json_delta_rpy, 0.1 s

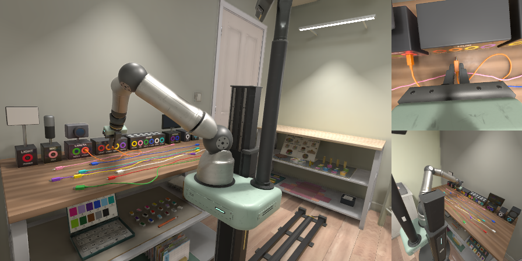R 200 -599 59, -1 -42 -91, -100 1 1, 11. Base. Camera 655 491 364, -70 -70 -17, -71 70 6

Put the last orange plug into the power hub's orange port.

{"arm": {"position": {"x": 0.3, "y": -2.0, "z": -1.9}, "grip": 0.00}}
